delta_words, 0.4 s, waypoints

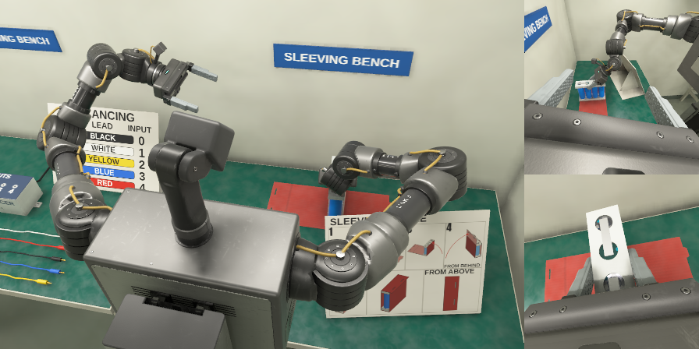R 182 1039 992, 13 70 70, 98 -1 -18, 49. L -196 700 999, 91 24 -33, -37 16 -91, 110. Base. Camera 1185, -4 71 70, 100 6 0

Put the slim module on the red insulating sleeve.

R right 7 up 3 near 5 tipaway 1 cw 1 tipleft 1 close 10 L left 2 up 1 near 2 tipaway 0 B500500500
